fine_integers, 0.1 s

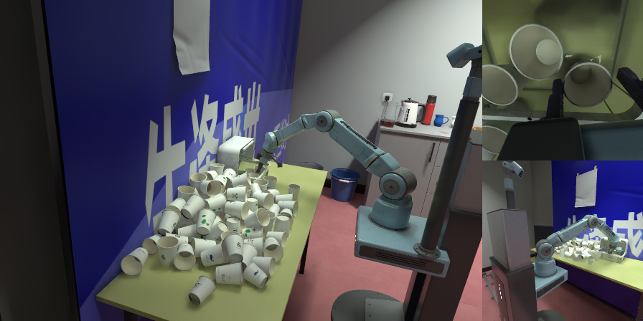R 715 -262 66, 33 7 -94, 19 -98 0, 72. Base. Camera 270 1438 743, 29 -90 -34, -94 -33 6
71451,-26172,6646,-30453,-2968,-5345,7200,0,0,0

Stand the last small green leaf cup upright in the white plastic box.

71366,-26100,7196,-30454,-2973,-5338,7200,0,16,0
